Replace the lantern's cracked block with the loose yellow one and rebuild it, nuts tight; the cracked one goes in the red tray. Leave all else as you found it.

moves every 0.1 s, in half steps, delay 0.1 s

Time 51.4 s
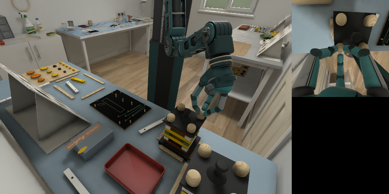C536 R553583348488599498461497592016t500484653i514508653m486508653e537552424

R496498499508442490500t500492500i507504500m493504500
R494496498507432488500t500490500i508505500m492505500
R496496499505434487500
R496506501504448489500
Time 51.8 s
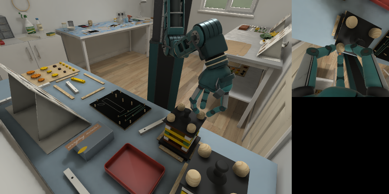C536 R553582348495600499427497569031t500476653i520512653m480512653e534551421

R498514499503466492500
R500522500501484496500
R500524500
R499516502500500500500
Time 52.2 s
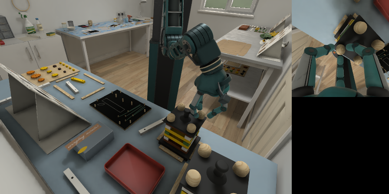C536 R553586348500600500414500551035t500474653i523513653m478513653e532550419

hold
hold
hold
Rt500505500i495497500m505497500
hold
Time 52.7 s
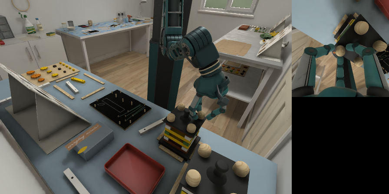C536 R552587348500600500414500551035t500474653i523513653m478513653e532551420

Rt500505500i495497500m505497500
Rt500505500i495497500m505497500
Rt500505500i495497500m502499500
Rt500503498i495497497m505497497
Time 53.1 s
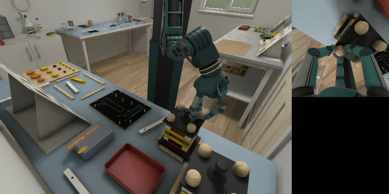C536 R552587348500600500414500551025t500479653i518510653m482510653e532551420

Rt500506496i490494494m510494494
Rt500509495i487492492m514492492
R501498498500492500500
R501496498500476500500
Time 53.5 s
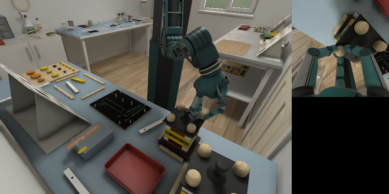C536 R552587348500600500414500551022t500481652i517510652m483510652e532551420

R500496500500466500500
R500494500500462500500m512493494
R501494498500462500500
R501494498501464498500
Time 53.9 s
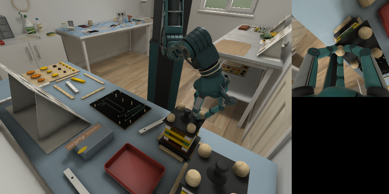C536 R552587348500600500405500531021t500481652i516509652m484509652e532549417

R500490500501464498500
R500486500500462500500
R502488501500470500500
R502492501500486500500
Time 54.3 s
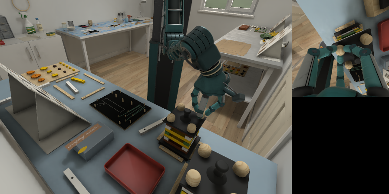C536 R552585348500600500400500501021t500481652i516509652m484509652e531547412

hold
hold
hold
R505474498
R518450496
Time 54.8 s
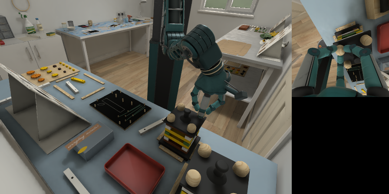C536 R552584348500600500400500498021t500481652i516509652m484509652e531546411

R557462491
R588498485
R586546485500498500500
R565586490
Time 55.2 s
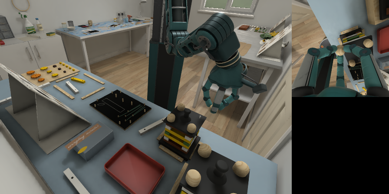C536 R563578346500600500400500498021t500481652i516509652m484509652e536544407

R539610493
R518616496
R504606499
R500590500498498499500
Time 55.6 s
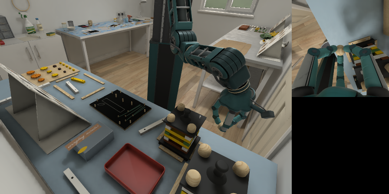C536 R574599344500600501400500497021t500481652i516509652m484509652e540544408

R500568500i489494495m512492494
R500550500
R500540500
R499534502
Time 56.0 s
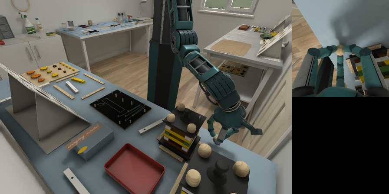C536 R574615344500600500400500496021t500481652i516509652m484509652e541542406

R497520501
hold
hold
hold
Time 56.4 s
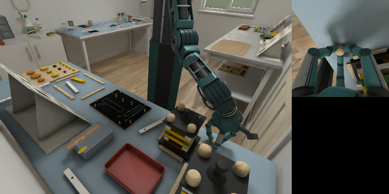C536 R574620345500600500400500496021t500481652i516509652m484509652e541542405

Rt500504498i494497497m506496497
Rt500499500i499500500m501500500
Ri501500500m499500500
Rt500499500i501501500m499501500
Rt500498500i502501500m498501500
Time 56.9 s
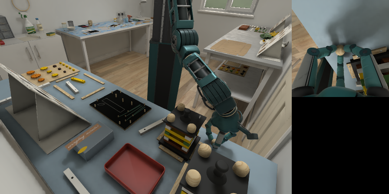C536 R574620345500600500400500496023t500480652i516510652m483510653e541542405

Rt500497500i503501500m498501500
Rt500495500i505503500m496503500
hold
hold
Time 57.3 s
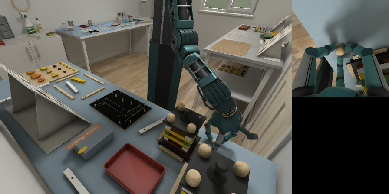C536 R574620345500600500400500496029t500476652i520511652m480511653e541542405

hold
hold
hold
R501486498
R501464498
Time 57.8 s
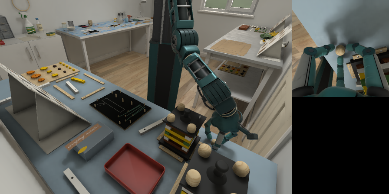C536 R574619345500600500400500496035t500474652i523513652m478513653e541542405

R498446489502512501500
R495436468504532501500
R484432443504550501500
R472432424506560502500
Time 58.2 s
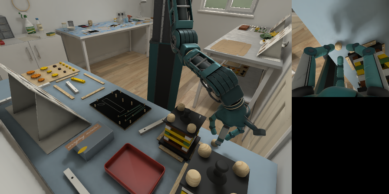C536 R573607340500600501401499512035t500474652i523513652m478513653e541542405

R458430421506566502500
R447426430505568504500
R432426454507568505500
R420426481506568506500
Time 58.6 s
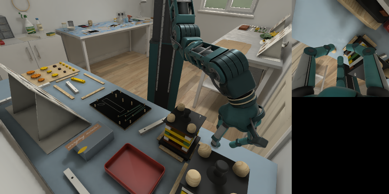C536 R563592324499600506418496558035t500474652i523513652m478513653e539536397

R415436512504568508500
R417450542504566508500
R434478553506556506500
R459510543506540506500
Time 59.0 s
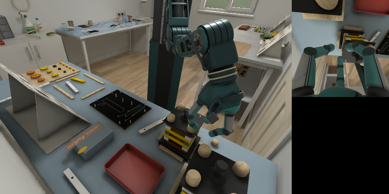C536 R545579328499600510456491589035t500474652i523513652m478513653e534539400

R480522525504522506500
R494514511501508503500
R499504502
hold
